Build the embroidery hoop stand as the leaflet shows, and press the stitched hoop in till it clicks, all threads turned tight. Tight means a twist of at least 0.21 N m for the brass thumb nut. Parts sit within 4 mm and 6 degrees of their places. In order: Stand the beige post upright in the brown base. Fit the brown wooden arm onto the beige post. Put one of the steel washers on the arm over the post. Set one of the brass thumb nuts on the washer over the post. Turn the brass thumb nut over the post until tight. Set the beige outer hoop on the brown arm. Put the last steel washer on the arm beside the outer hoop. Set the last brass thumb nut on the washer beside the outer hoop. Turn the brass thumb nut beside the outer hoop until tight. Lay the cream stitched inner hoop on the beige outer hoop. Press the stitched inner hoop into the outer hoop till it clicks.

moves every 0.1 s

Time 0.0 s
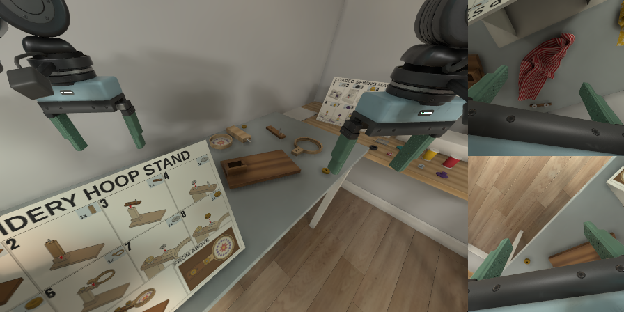C538 R560549300500600500400500494110e625514262 L437546316500600500400500495110e386510261 E497538

hold
R500498500e500503503 L500498500e499503502
R500492500e499508508 L500492500e499507506
R500486500e498507510 L500486500e499505507
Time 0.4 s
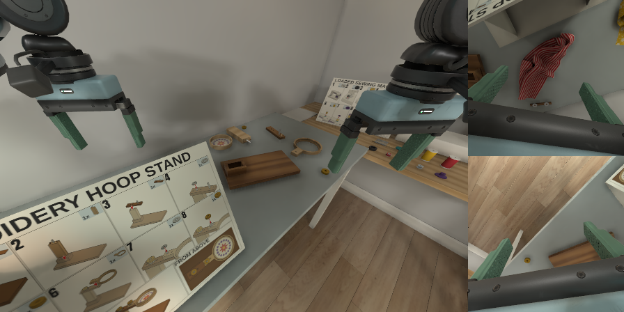C538 R560548301500600500400500494110e624518264 L437546316500600500400500495110e385513263 E497538

R500480500e497502510 L500480500e501501507
R500474500501500500500e495498510 L500474499501500500500e503497507
R500476499e495495508 L500476499e503494506
R500478499e496491505 L500478500e503490504
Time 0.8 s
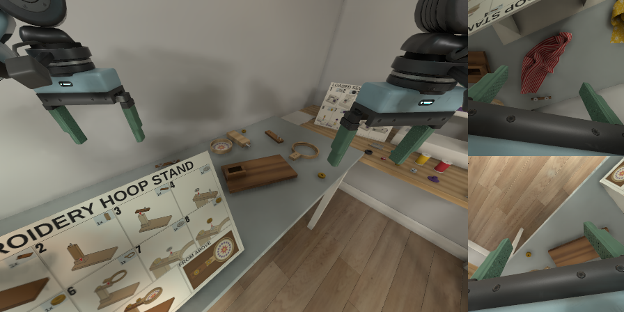C538 R560546303499600501400499494110e623526270 L437544318500600501400501495110e386521268 E497538

R500479500e496488504 L500478500e504488503
R500481500e497487502 L500480500e503488502
R500479500e498484500 L500479500e504487502
R500481500e498483499 L500481500e503487501
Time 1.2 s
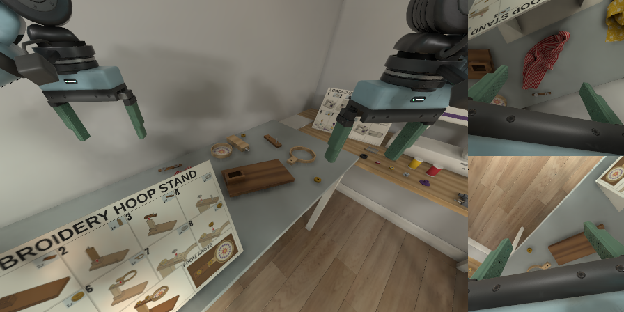C538 R560546305499600501400499494110e621529274 L437543321501600501400501495110e388524271 E497538

R500482500e499482498 L500483499e503486500
R500481500e499480497 L500481500e502484499
R500479499e499478496 L500478500e503480498
R500478500e499477496 L500478500e503477496
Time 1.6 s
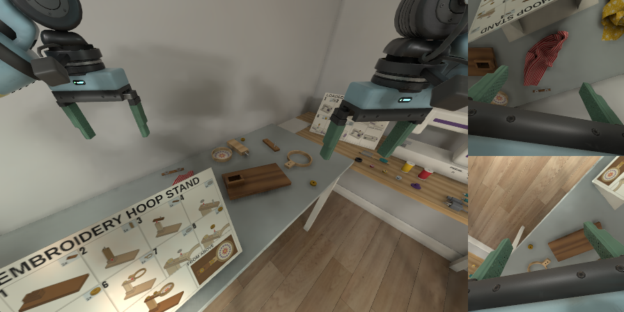C538 R560548309499600501400499494110e620530277 L436545325501600501400501495110e389527275 E497538

R500480500e498479496 L500480500e504479495
R500485501e498482496 L500486501e503482496
R500492501e499486496 L500494501e502486496
R500499502499500500500 L500500502499500500500
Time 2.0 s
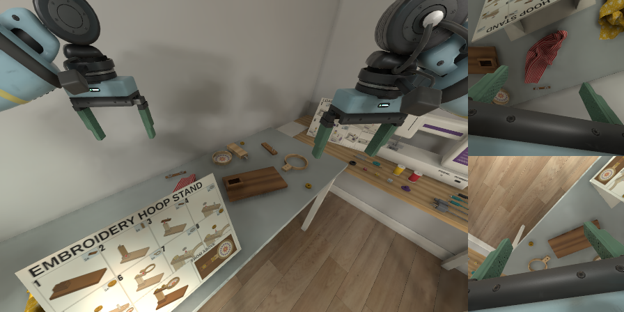C538 R559552315499600501400500494110e619532280 L436550331500600501400500495110e390529279 E497537

L500503501
hold
hold
hold
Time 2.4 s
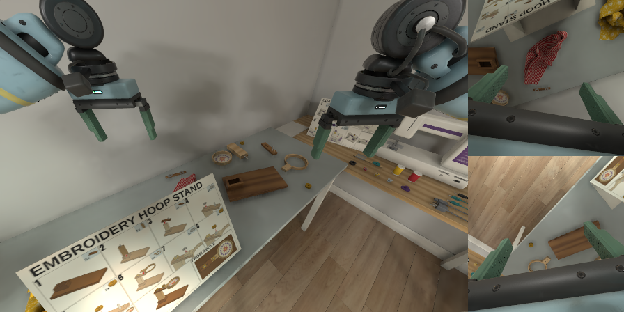C538 R560553315499600500400499494110e619532280 L436550331501600500400501495110e390529279 E497538

hold
B502498502
B505495505
B509491509
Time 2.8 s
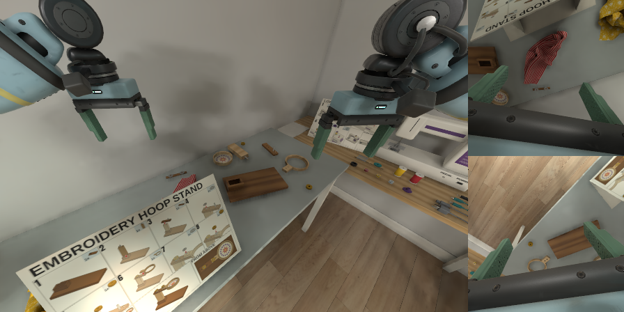C538 R560553315500600500400500494110e619532280 L436550331501600500400501495110e390529279 E497538

B512487512
B516484516
B519481519
B522478523
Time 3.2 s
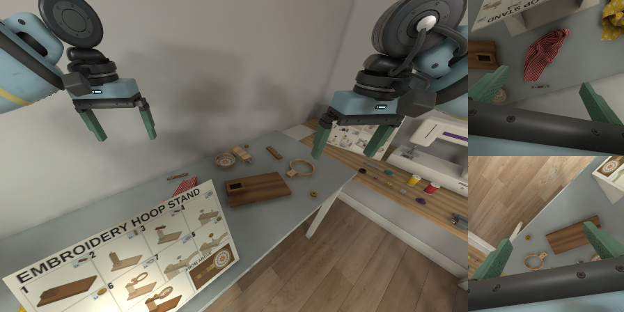C538 R560553315500600500400500494110e619532278 L436550331501600500400501495110e389529279 E497538

B525475525
B528472528
B530470530
B533468533
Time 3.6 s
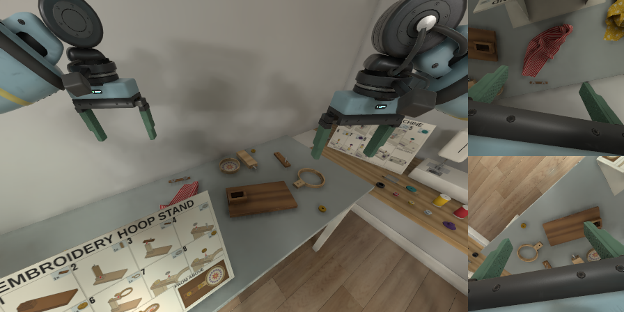C538 R559553315499600500400499494110e618532277 L436550331501600500400501495110e389529278 E497538

B535467534
B536465536
B537464537
B538463538
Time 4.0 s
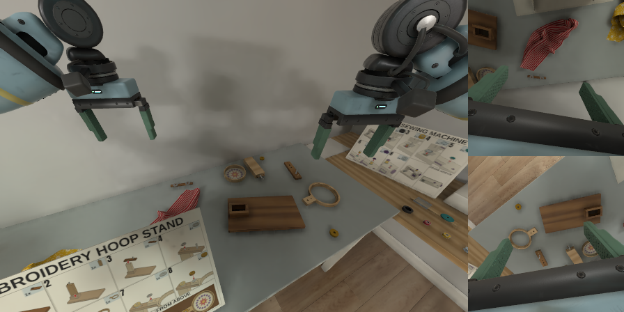C538 R559553315499600500400499494110e618532277 L436550331501600500400501495110e389529278 E497538

B538463538
B538462539
R499500500 B539462539
B538463537
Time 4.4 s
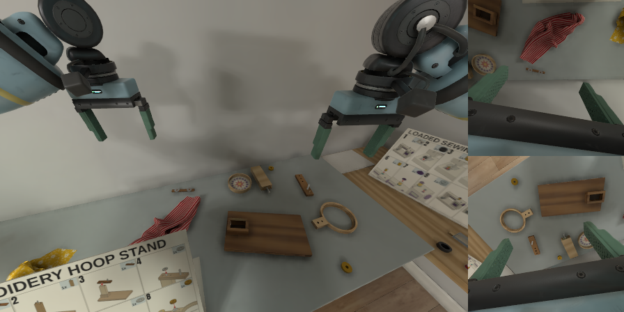C538 R559553315499600500400499494110e618532277 L436550331501600500400501495110e389529278 E497538

B537465536
B535466535
B534467534
B532469532
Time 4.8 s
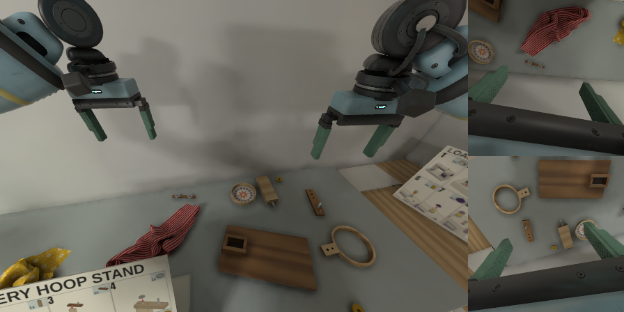C538 R559553315499600500400499494110e618532277 L436550331501600500400501495110e389529278 E497538

B529471529
B526474527
B524476524
B521479521
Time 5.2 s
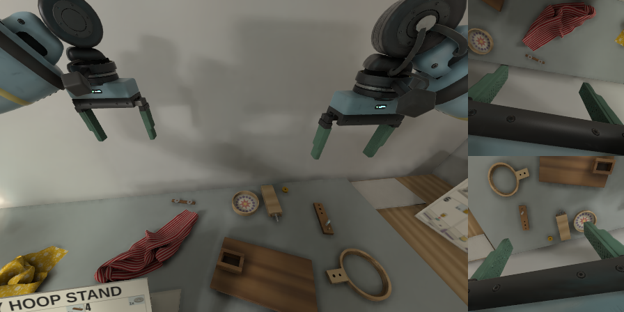C538 R559553315499600500400499494110e619532278 L436550331501600500400501495110e389529278 E497538

B517482518
B514486515
B511489511
B507493507
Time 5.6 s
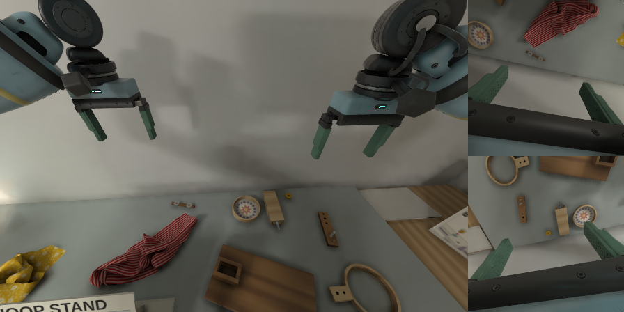C538 R559553315499600500400499494110e619532279 L436550331501600500400501495110e390529278 E497538

B503496503
hold
hold
hold
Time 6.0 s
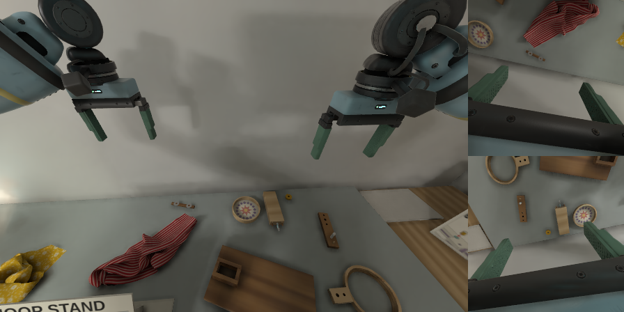C538 R559553315499600500400499494110e619532281 L436550331501600500400501495110e390529279 E497538

hold
hold
hold
hold
hold
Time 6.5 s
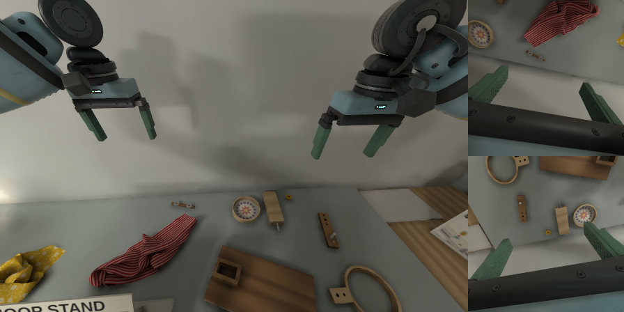C538 R559553315499600500400499494110e619532280 L436550331501600500400501495110e390529279 E497538

E493510
E478534
E461560
E452575
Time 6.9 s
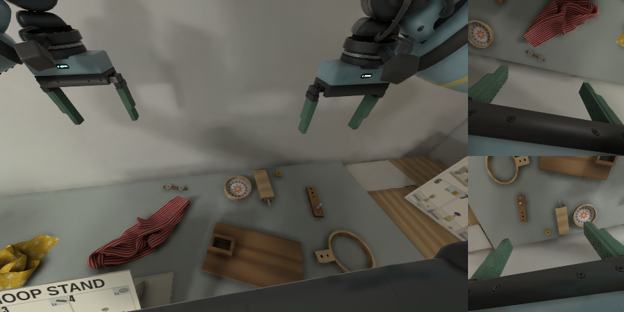C547 R550549322499600500401499484110e613529294 L426546325501600500401501485110e385525269 E491546

E458566
hold
hold
hold
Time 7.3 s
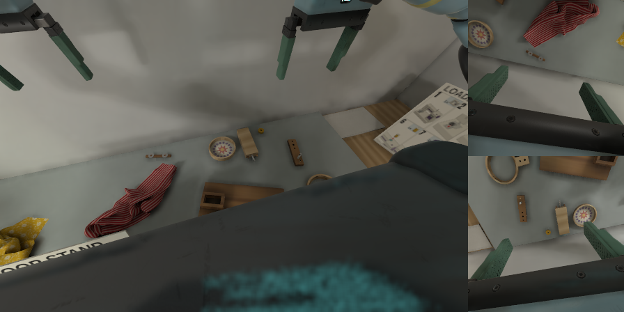C557 R539545330499600500404499473110e605525309 L415542319501600500404501473110e381521258 E484557

hold
hold
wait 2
R498506501499506500460e500496499
R497512502498512500460e502493497
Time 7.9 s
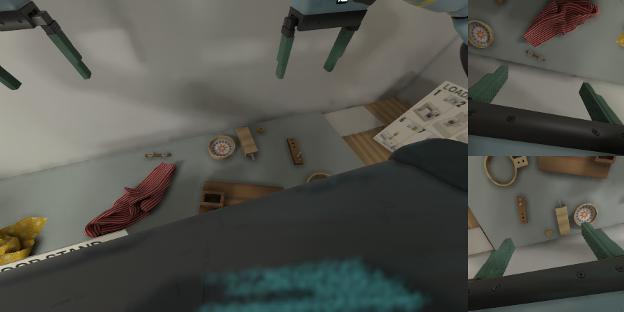C557 R538547331500600499402499479096e605524309 L415542319501600500404501473110e381521258 E484557

R496516503497516499466e504492496
R496517503497518500500e502489496
R495518503497519500500e502493497
R495516503497519500500e501498499
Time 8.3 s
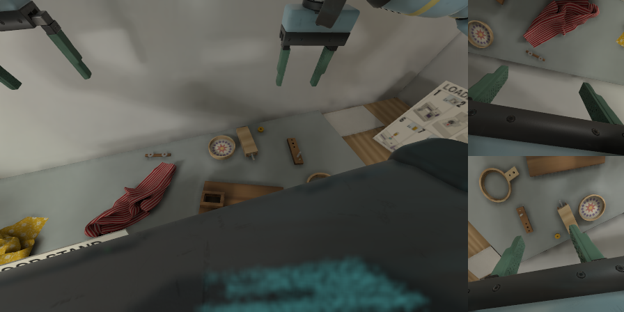C557 R536554332499600494400500505069e606521308 L415542319501600500404501473110e381521258 E484557

R495518503497519500500
R495519504497519501500
R494517504497518501500
R494518503497518501500
